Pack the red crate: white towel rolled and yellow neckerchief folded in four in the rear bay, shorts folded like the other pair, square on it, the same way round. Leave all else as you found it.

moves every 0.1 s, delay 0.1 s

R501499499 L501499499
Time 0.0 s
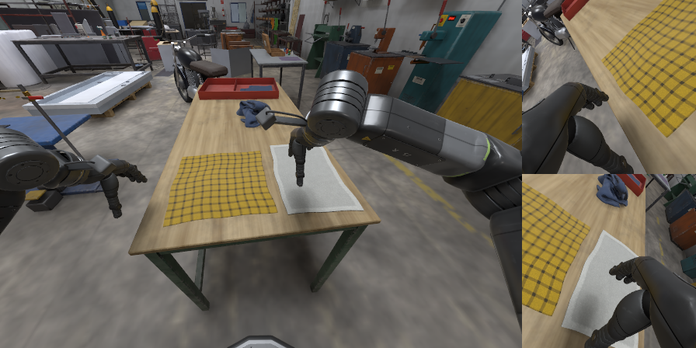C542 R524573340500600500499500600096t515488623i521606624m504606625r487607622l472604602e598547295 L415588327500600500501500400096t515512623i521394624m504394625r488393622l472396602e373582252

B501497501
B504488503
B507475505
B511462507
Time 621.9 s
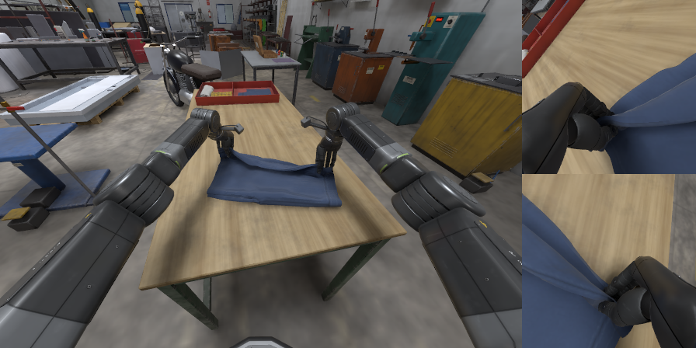C542 R556610379491591459516542589000t515539624i522551626m504549625r487547622l472549609e581565302 L466609404499600499479499402000t515456623i522448626m503451626r488453621l472451609e442563304

R499508501492500501500 L501508500502500499500
R499505499495500500500 L500506498502500499500
hold
R500499497
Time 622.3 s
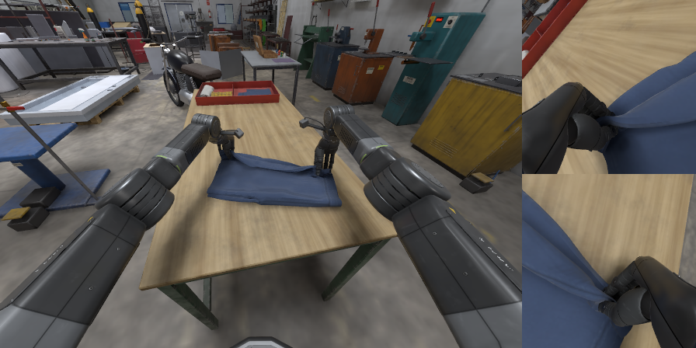C542 R556613380490586450515551584000t515539624i522551626m504549625r487547622l472549609e566560305 L467613405501600502479502402000t515456623i522448626m503451626r488453621l472451609e442566304

hold
hold
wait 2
Rt506542475i496474486m501488493 Lt506462477
Rt504531484i497483492m501494496r500505500l499504500 Lt504473485i497518491m502506495r499495501l499496500
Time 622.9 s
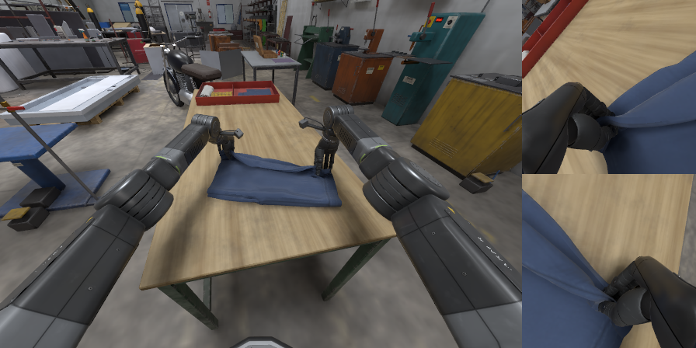C542 R556613380491586449516551584000t515539624i522551626m504549625r487547622l472549609e566560306 L466613405501600502479502402000t515456623i522448626m503451626r488453621l472451609e441566304

Rt501508496i499501498m500507499r499514501l499510501 Lt501496497i498501498m501492499r499486501l499489501
Rt499490500i499513500m499516501r500516500l499517501 Lt500514501i499487500m501487500r500484500l500482501
Rt499487500i498516500m499515500r501510500l500512500 Lt500519502i499488499m501486500r501490499l501488500
Rt499485501i499513499m500511500r501507499l501505499 Lt500519502i499489499m501488500r501492500
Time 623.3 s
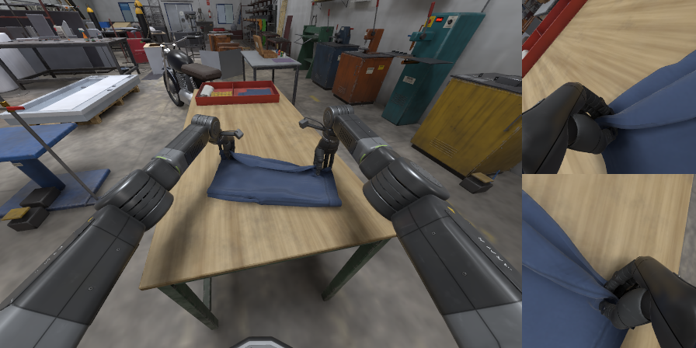C542 R556613380491586449516551584008t515537624i522559626m504560625r487561622l471563610e566560305 L466613405501600502479502402007t515462623i521440626m504441625r487439622l471437610e441566304

Rt500494500i499506499m500507500r500504500l501504499 Lt500508500i500496499m500494500l501497499
Rt500499500i500504500m500505501 Lt500501500m500499500r500497500
Lt500498500i500501500
Ri500502501 Lt500497500i500499500m500499500r500502500l500501500
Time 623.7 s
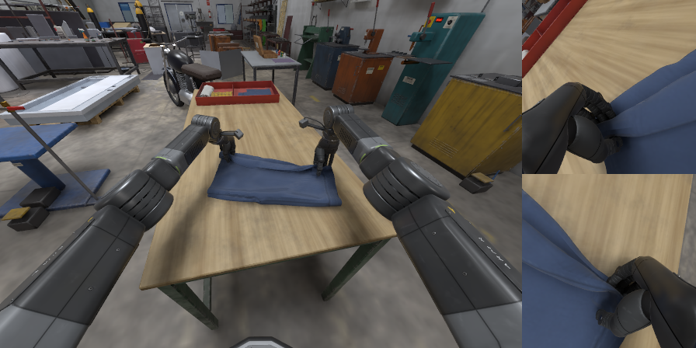C542 R556613380491586449516551584024t515527624i521566624m504566624r487566622l472568609e566560306 L466613405501600502479502402025t515473624i521433625m504434625r488434622l473432609e441566304

Lt500493499i500501500m500501500r500504500l500503500
Ri500502501 Lt501489497i500504499l500503500
R500500498i500502501m500504502 Lt501490497i500505499m500503499
R501499501503500500500 L500498502503500500500t500495499r500501500l500502500
R501498504507500499500i500502501 L501497505507500499500t500501501i500500501m500501500r500501500
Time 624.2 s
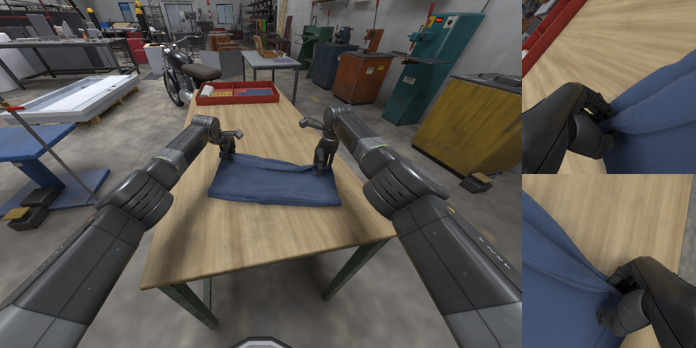C542 R556613380491586450516551584023t515528624i521566625m504566624r487566622l472568609e565559306 L466613405501600502479502402015t516464622i521436624m504435625r488437622l473435609e441566304

R502497506509500498500 L502497507509500498500t499503502r500501500
R502496507509500498500m500502501 L502496507509500498500t500503501r500502500l500501500e494503499
R501494508509500499500 L501494507509500498500t500502501r500502500l500502500
R501492508509500499500i500499500m500499500 L501492508509500498500r500502500
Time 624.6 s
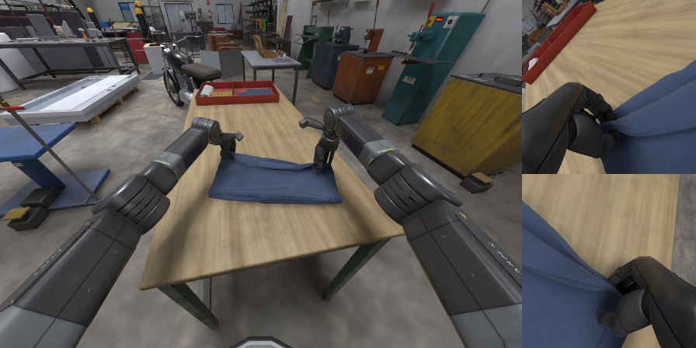C542 R557612383492590457517543589025t515528624i521567626m504568626r487566622l472568609e572562304 L467613408502599511479511403013t515464623i521437625m504436625r488439622l473437609e438569303

R501491508510500498500m500498499 L502492507510500497500t500501501
R501490508510500498500m500497499 L502490508510500497500t500501500m500501500l500501500
R501486505508500499500e511496497 L500486504507500498500r500501500
R500480502507500499500 L501481501504500499500l500501500
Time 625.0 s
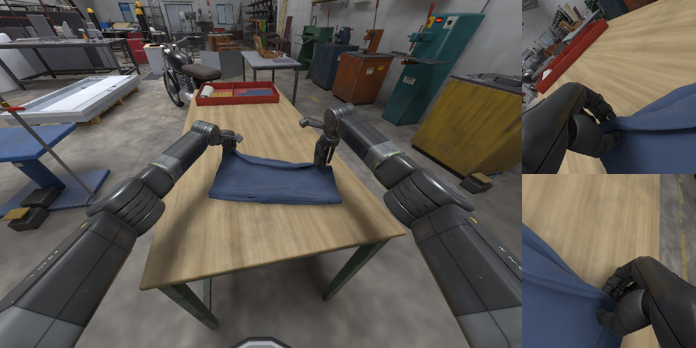C542 R558610388495595470518531593024t515528624i521566626m504567626r487566622l472568609e577564303 L468610412505597524479524405015t515466624i521437625m504436625r488441622l472439609e435570303

R501476500507500499500 L500478499503500500500
R501477498506499499500 L498477497t500506500i500498500m500497500r500492500l500492500
R503474491507497499500 L493474483497497500500
R506472482508496499500 L489471468493494501500i500498500
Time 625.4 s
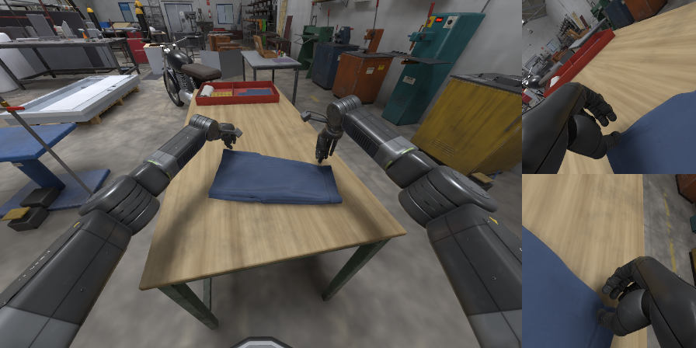C542 R558602389496598480517520596023t515528624i521566626m504566625r487566622l472568609e583561301 L468602414506595529480530407017t515468624i521436625m504436625r488440622l472438609e433569303

R509470475509495499500 L485470458490493501500
R509470474509494499500 L485470456489493501500
R509470475509494499500 L485470456488493502500
R508473478508495499500 L486472460489493502500e480483494
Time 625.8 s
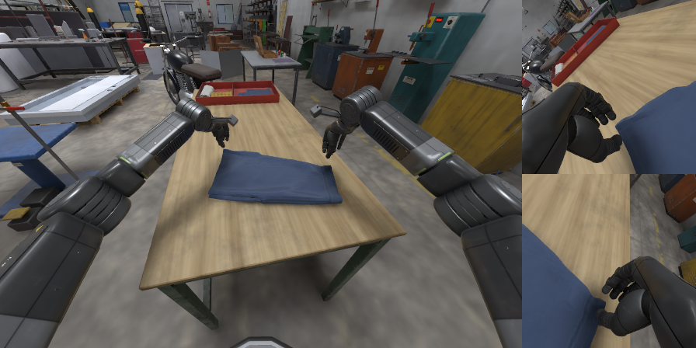C542 R561590382499600493511507599023t515528624i521566626m504566625r487566622l472568609e598561295 L463591399503598519488519403024t515472624i521434625m504434625r488433622l472432609e419566300

R505482485505496499500 L491481473492495501500
R502492493 L496492488
R499499499
hold
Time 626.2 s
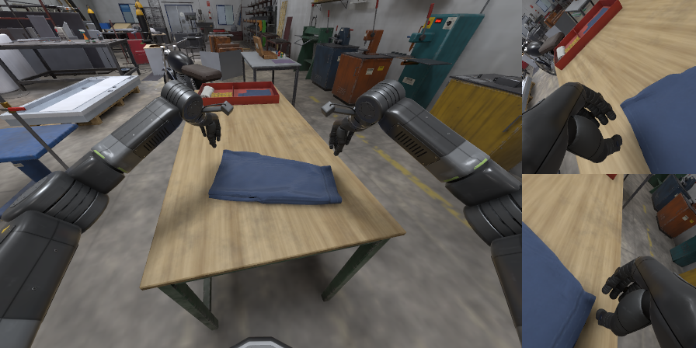C542 R564583377500600501506499600023t515528624i521566626m504566625r487566622l472568609e605561291 L459583388501600509495509401024t515472624i521434625m504434625r488433622l472431609e413562299

hold
hold
R500498498
R500498498 L500498498
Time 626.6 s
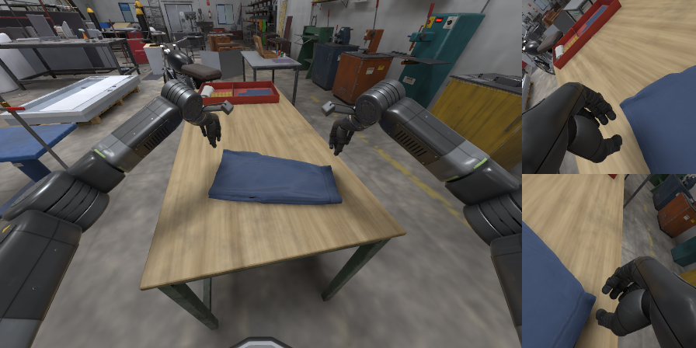C542 R564584377500600500506500600023t515528624i521566626m504566625r487566622l472568609e605561290 L459584388501600508494508401024t515472624i521434625m504434625r488433622l472431609e413562298

hold
hold
hold
B500498500
B500493502
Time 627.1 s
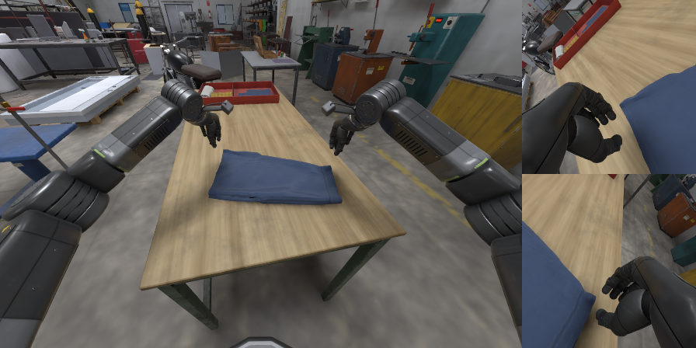C542 R564583376500600500506500600023t515528624i521566626m504566625r487566622l472568609e605561290 L459583388501600508494508401024t515472624i521434625m504434625r488433622l472431609e413562298

R501499499 B499485504
B498476506
R503499499500500501500 B498467507
B498460508
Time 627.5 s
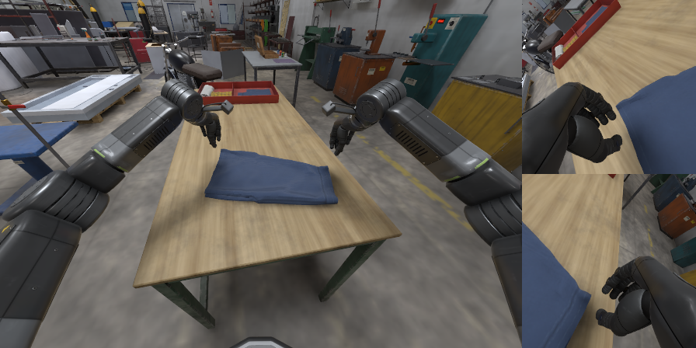C542 R564583376501600500506500600023t515528624i521566626m504566625r487566622l472568609e607561290 L460584388501600508494508401024t515472624i521434625m504434625r488433622l472431609e414562298

B497454510
R501500499 B497448512
B497443513
B497438514
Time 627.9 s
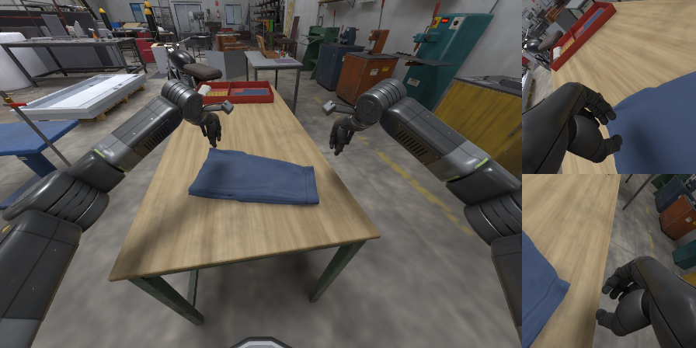C542 R564583376500600500506500600023t515528624i521566626m504566625r487566622l472568609e603561290 L459583388501600508494508401024t515472624i521434625m504434625r488433622l472431609e411562299

B497436514
B496433515
B496432515
B496431515
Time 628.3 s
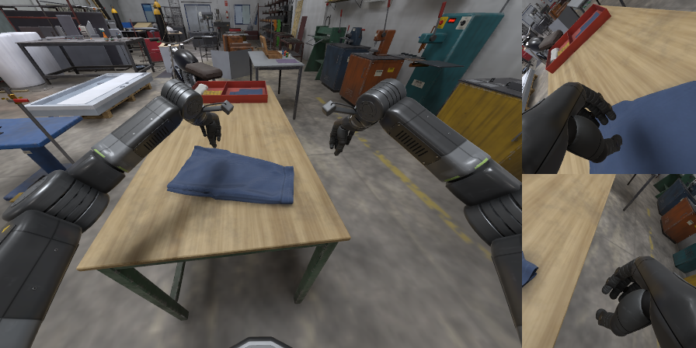C542 R564583376500600500506500600023t515528624i521566626m504566625r487566622l472568609e602561290 L459583388501600508494508401024t515472624i521434625m504434625r488433622l472431609e410562299

B497431515
B497434515
B497436514
B496440513
